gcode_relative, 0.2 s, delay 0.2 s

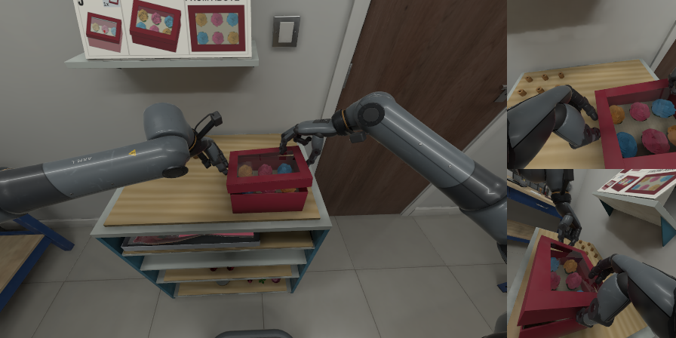R 554 -142 152, -5 27 -96, 56 80 20, 63, tips 18 8 124, 27 88 125, 6 88 125, -13 40 66. L 531 70 132, -12 -48 -87, -93 -24 26, 5, tips 16 -31 123, 25 -61 125, 6 -44 75, -13 -40 66. Base. Head -2 45. Camera 131 -3 523, 71 -2 -71, -3 -100 0

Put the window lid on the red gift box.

T1 G91 G1 X-2.9 Y-3.2 Z-8.7 A1.5 B-2.0 C-0.4 S48.3
T1 M100 (thumb) 0.0 -1.2 0.1
T2 G91 G1 X-2.3 Y-2.9 Z-3.5 A1.4 B-1.6 C0.5 S4.5
